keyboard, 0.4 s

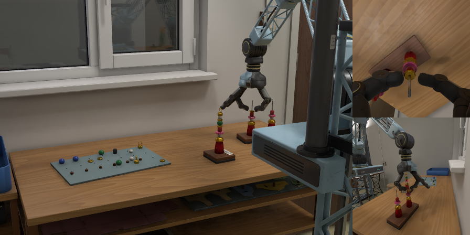R 332 489 1937, 0 100 0, -92 0 40, 23, tips 0 -25 158, 30 122 159, 0 22 160, -30 120 161. Base. Camera 629, 0 26 97, 100 0 0

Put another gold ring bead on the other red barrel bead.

> a1 r56 s1 z7 thumb 0 -2 0 index 0 1 -1 middle 0 4 0 ring 0 1 -2
